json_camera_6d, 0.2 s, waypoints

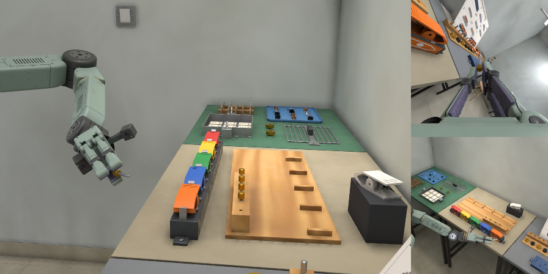R -160 61 766, 40 26 -88, -43 -80 -43, 11. Base. Camera 350, 1 -97 -25
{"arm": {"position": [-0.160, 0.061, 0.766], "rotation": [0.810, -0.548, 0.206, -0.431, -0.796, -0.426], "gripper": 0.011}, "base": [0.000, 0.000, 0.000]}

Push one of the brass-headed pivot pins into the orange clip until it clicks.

{"arm": {"position": [-0.127, 0.086, 0.792], "rotation": [0.552, -0.761, 0.340, -0.268, -0.548, -0.792], "gripper": 0.000}, "base": [0.001, 0.000, 0.000]}
